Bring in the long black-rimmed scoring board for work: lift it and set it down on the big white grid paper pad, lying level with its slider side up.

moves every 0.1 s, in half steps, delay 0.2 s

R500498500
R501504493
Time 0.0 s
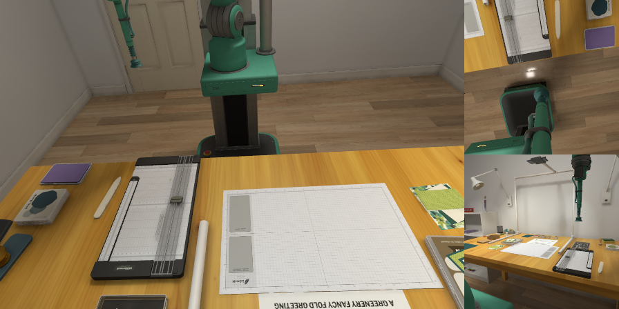C540 R431569438500600500400500501040e477478522

R504512480
R507522462
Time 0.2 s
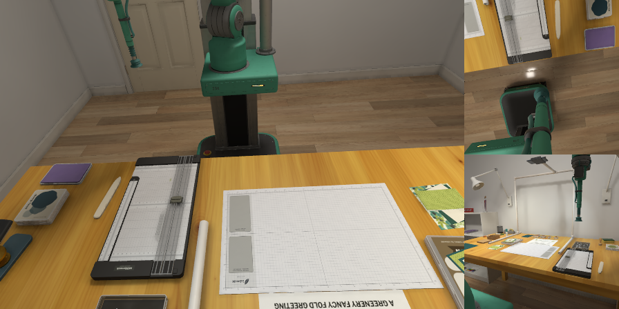C540 R431569438500600500400500501040e477478522

R508532446
R511542433
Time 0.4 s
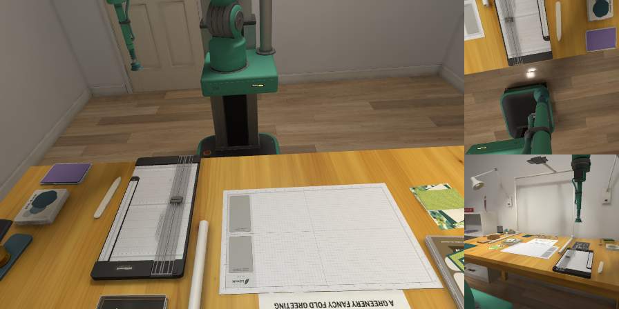C540 R432571435500600500400500501040e476478520

R515550423498500501500
R515554418
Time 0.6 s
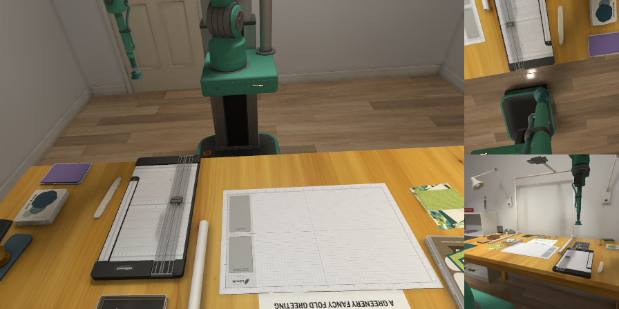C540 R433575429500600501400500501040e475480515

R515558418499500503500
R513560419
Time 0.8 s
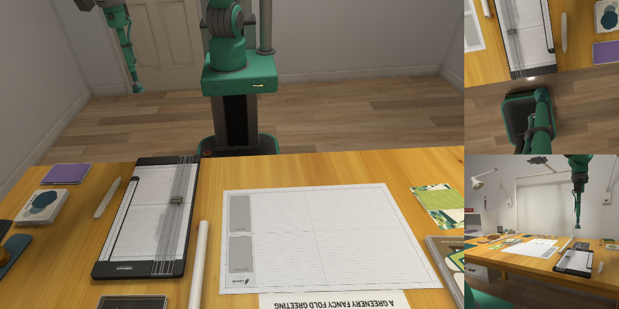C540 R435583418500600501400500501040e472485504

R514562421496500502500
R513562423
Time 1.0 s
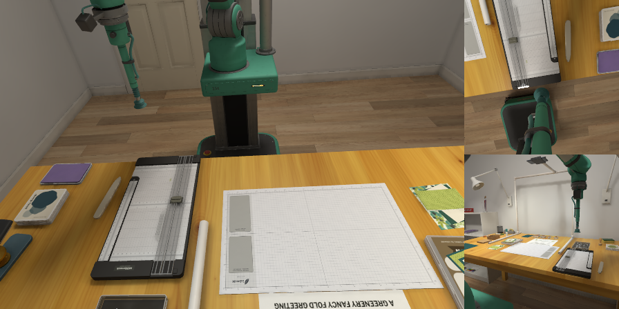C540 R436588411499600501400499501040e471487499

R515564427
R513568428
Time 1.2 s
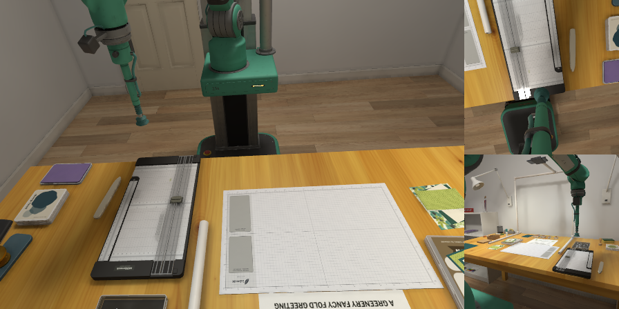C540 R438597400498600501400498501040e469495487

R510572431496500502500
R510572440
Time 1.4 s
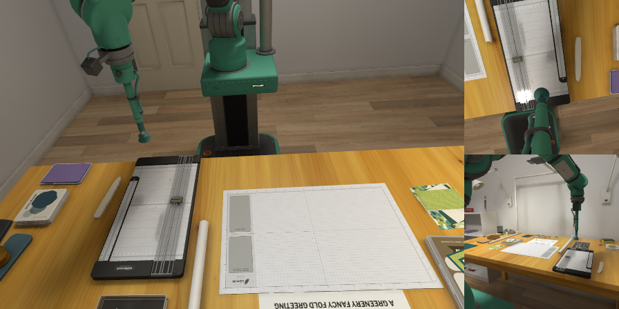C540 R439602394498600501400498501040e469498484

R510566449
R508558459
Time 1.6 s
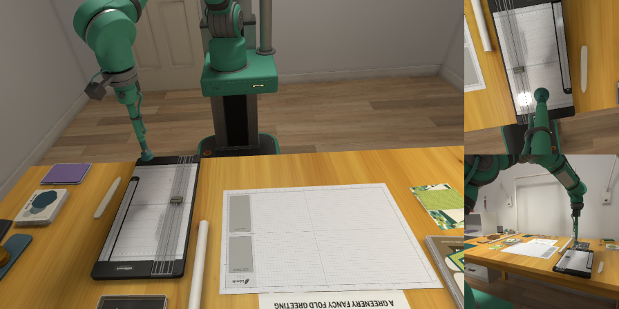C540 R440611387498600500400498501040e468505476

R505548469498500501500
R503536479
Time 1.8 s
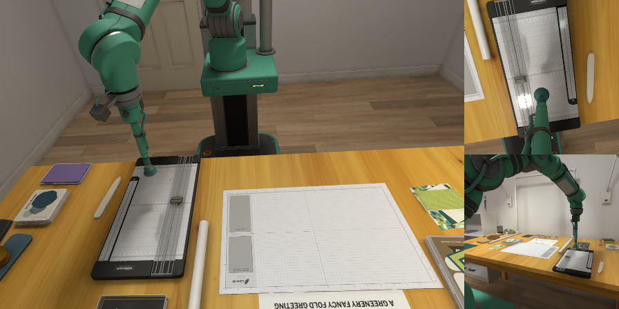C540 R441618381498600500400498501040e468511471

R502524486
R502512495498500501500
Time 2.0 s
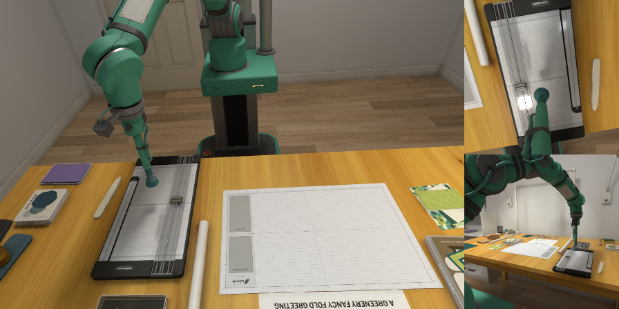C540 R442623378497600500400497501040e468515467

R502502499
hold
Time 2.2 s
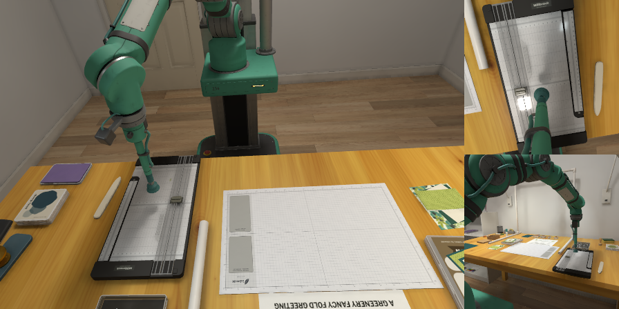C540 R442626377497600500400497501040e468518465

hold
hold
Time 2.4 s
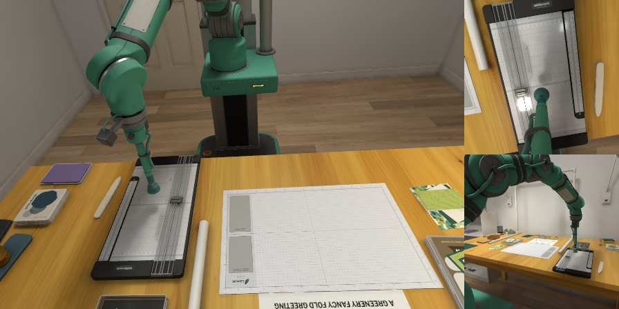C540 R442626377497600500400497501040e468518465

hold
R499496503
R499494503
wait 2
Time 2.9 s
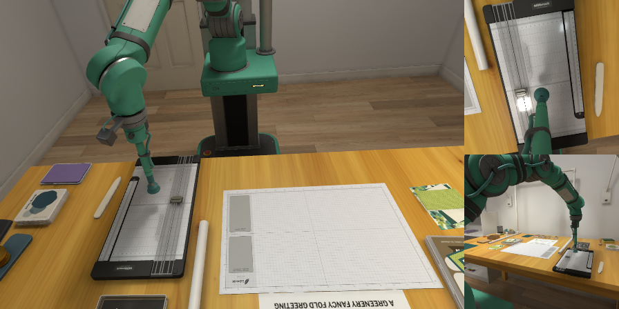C540 R442626377497600500400497501040e468518465

R499500503
R498514501
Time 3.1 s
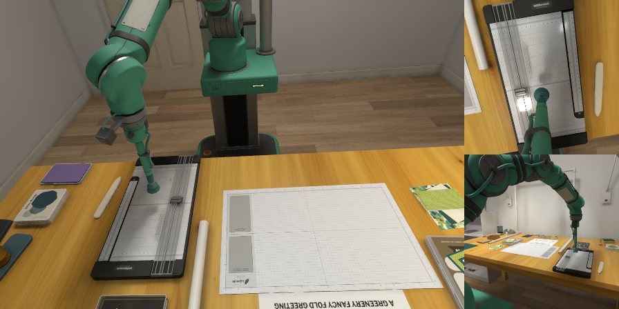C540 R442626377497600500400497501040e468518465

R498528501
R498542501
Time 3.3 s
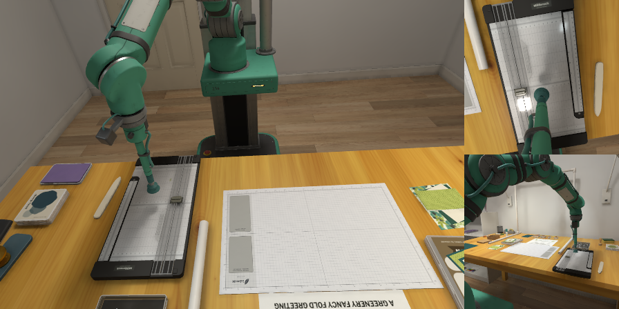C540 R442626377497600499400497501040e468518465

R498546501
R498542501
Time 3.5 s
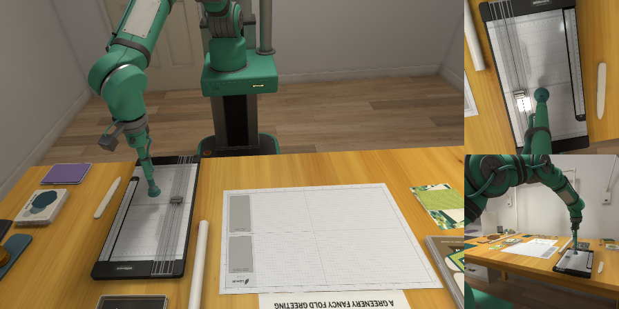C540 R441632377497600500400497502040e467521464

R498534501498500501460
R500526500
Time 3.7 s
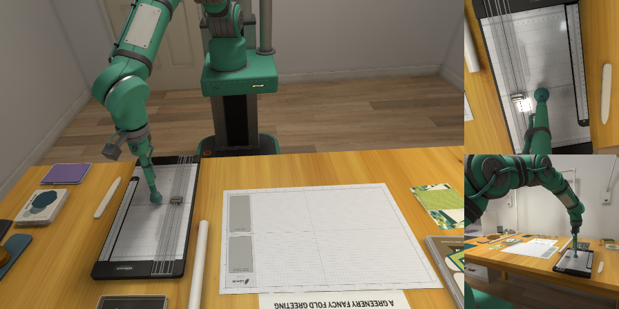C540 R441636377497600500400497501040e467522463

R500516500
R501508502
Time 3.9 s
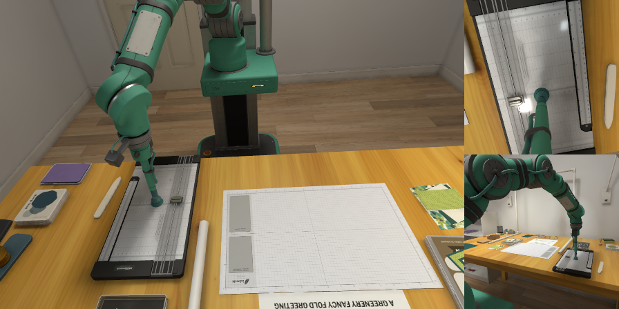C540 R441639376497600499400497502040e467524462

hold
hold
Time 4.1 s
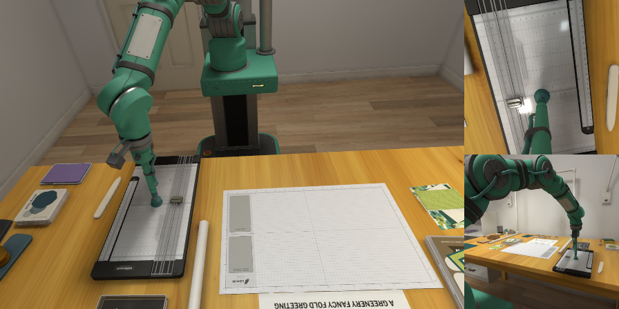C540 R441641376497600499400497502000e467525462

R501486502
R501468502
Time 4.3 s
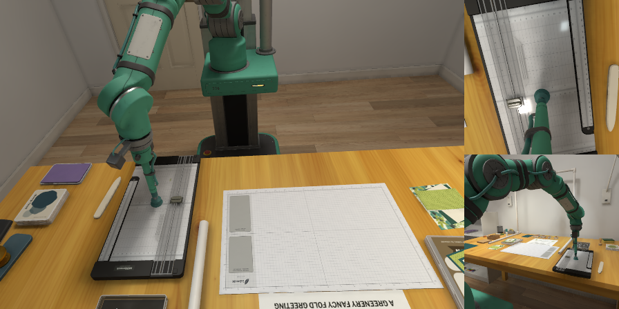C540 R441641376497600499400497502000e467525462

R499438498
R498418496
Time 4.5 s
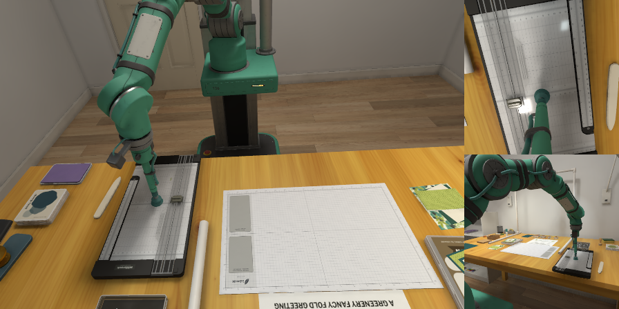C540 R441640377497600500400497502000e467525462

R499420498
R500438500
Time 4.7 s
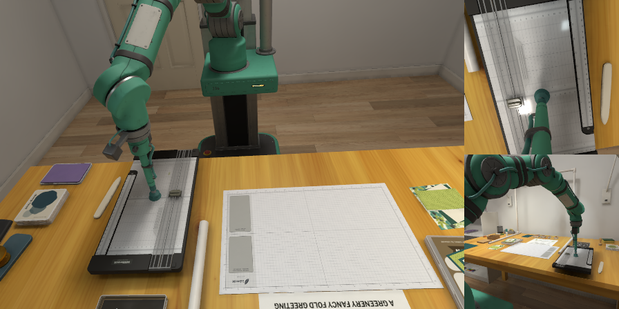C540 R441633377497600499400497502000e467522463

R500464500
hold
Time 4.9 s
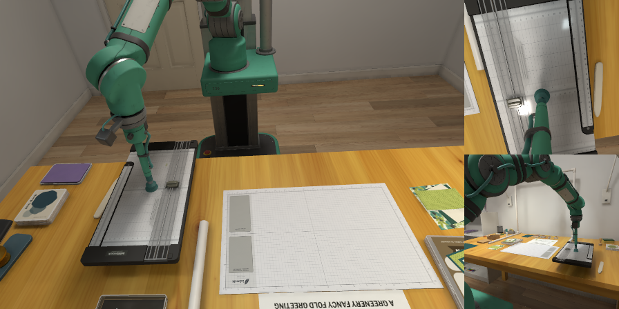C540 R441625377497600499400497501000e467518465

R499496498
hold
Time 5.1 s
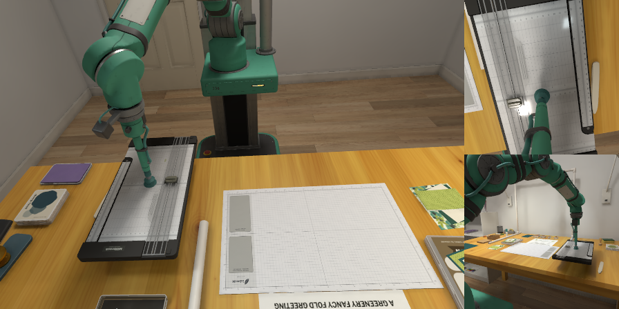C540 R441622377497600499400497502000e468517466

hold
hold
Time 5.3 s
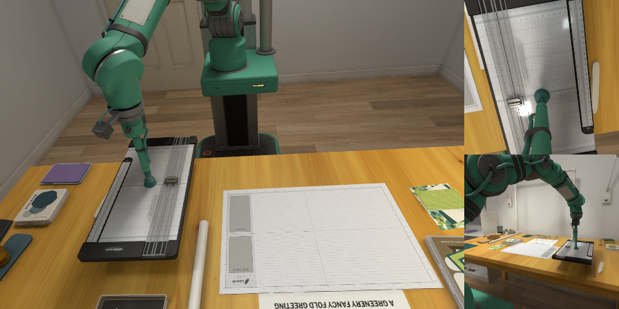C540 R441623377497600499400497502000e468517466

R499498498
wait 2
R499496498
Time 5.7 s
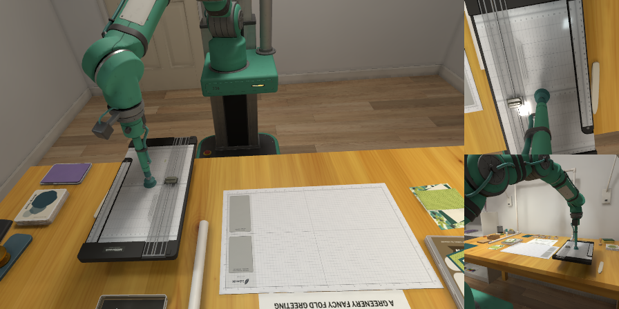C540 R441623377497600499400497502000e468517466

hold
hold
R510494498500494500500
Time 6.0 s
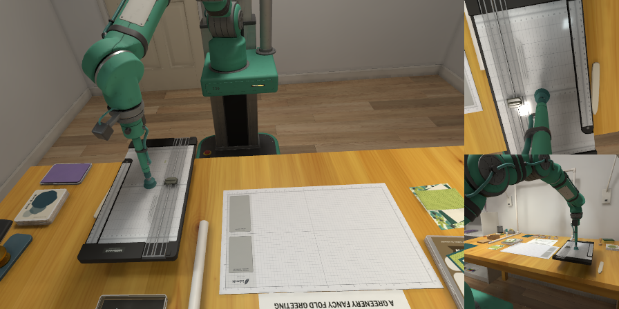C540 R441623376497600499400497502000e468517465

R522494494500490500500
R535496490498484501500
R548496489498478501500
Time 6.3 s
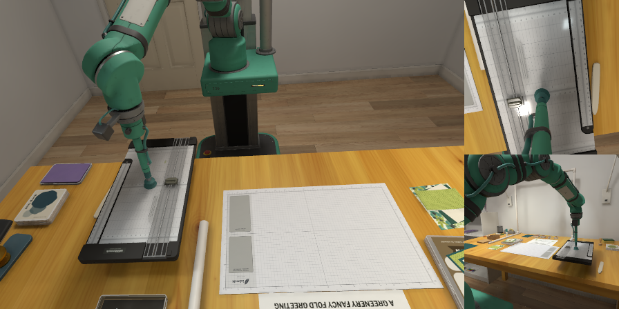C540 R442623376497600499400497500000e468517465

R564494486500470500500
R571494483500466500500
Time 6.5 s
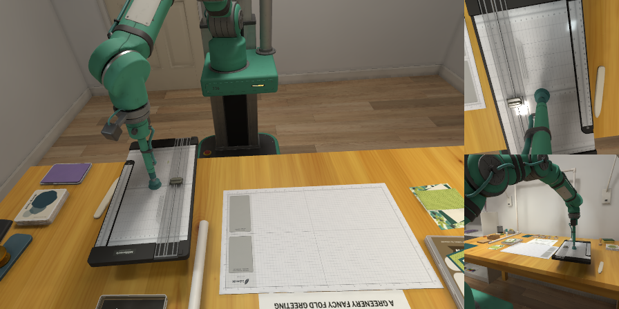C540 R445623375497600499400496494000e470517465

R576496483499466498500
R576496483499466498500
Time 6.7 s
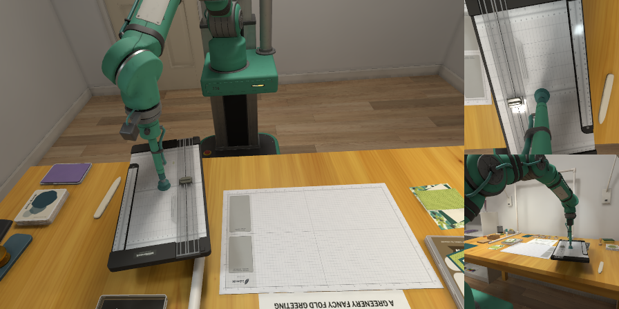C540 R452623374497600498402496483000e473517465

R575496481500466500500
R575496481500466500500
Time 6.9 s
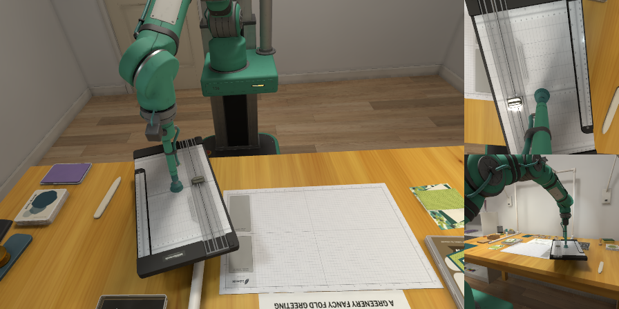C540 R463623372497600498406497466000e478517463

R576496483499464498500
R574494484499464498500
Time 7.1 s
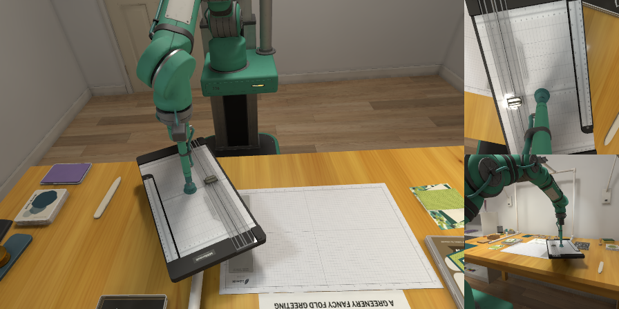C540 R469623370497600498410496457000e480517463

R574494484499466498500
R576496483500466500500
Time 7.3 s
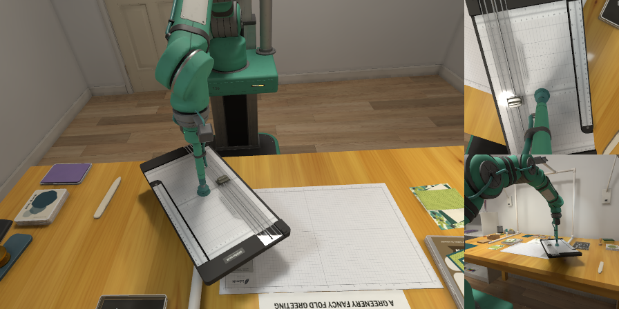C540 R477623368498600498417497444000e484518462

R575496481498466501500
R576496483497466499500
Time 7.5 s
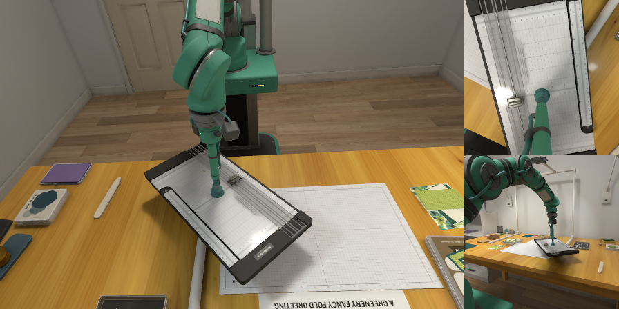C540 R485623366498600498425497434000e488519461

R575494481499466498500
R575494481499464498500
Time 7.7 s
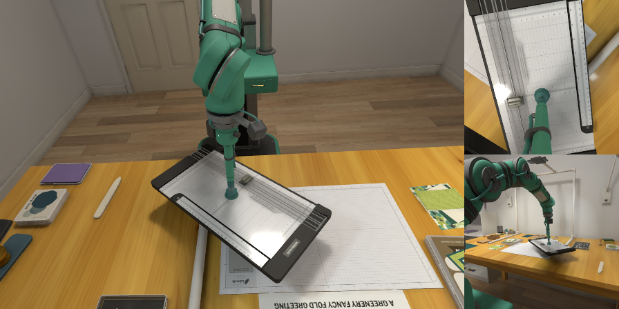C540 R496623364498600497438496422000e494522459

R576498483499464498500
R574498484499466498500
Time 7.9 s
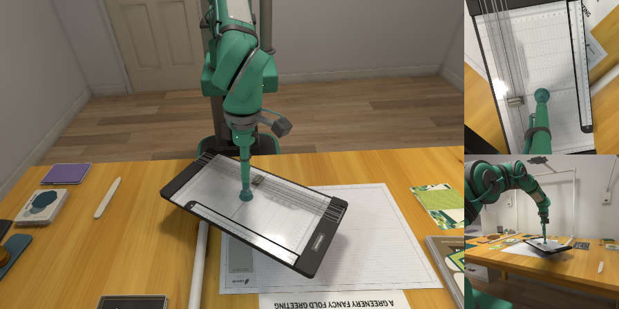C540 R502623362499600497446497416000e496523458

R574502484500466500500
R573510482500466500500
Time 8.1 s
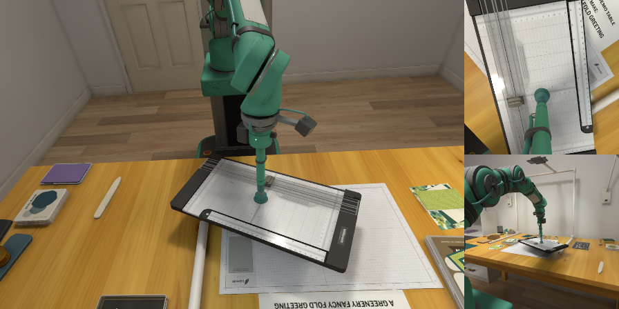C540 R511623361499600497459497409000e499526456

R568516484499470498500
R557520485499474498500
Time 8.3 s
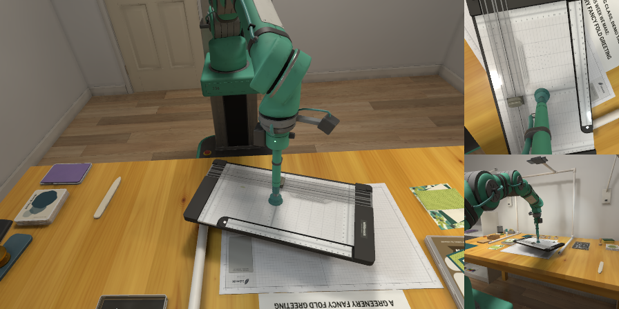C540 R519624359500600497471497404000e503530455

R547524487497478499500
R538528491497482499500
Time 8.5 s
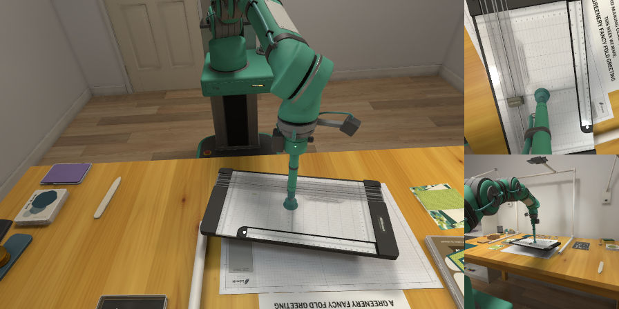C540 R527626357500600497483497401000e507536453

R525530493499488498500
R515530495499494498500
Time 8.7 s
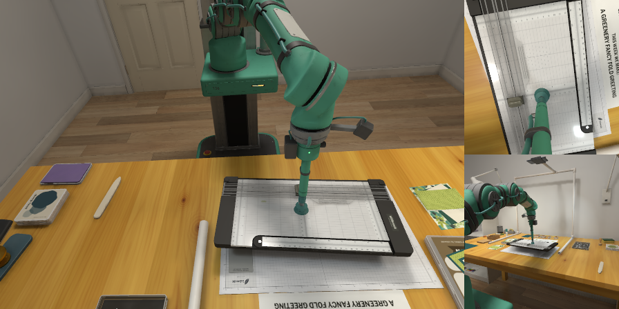C540 R532629356500600497492497400000e510541451

R505528497
R500518500
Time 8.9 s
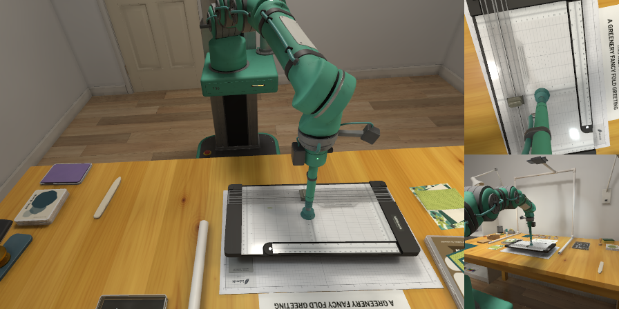C540 R535633355501600496497496400000e512544450

R497514499
R499508498500498500500
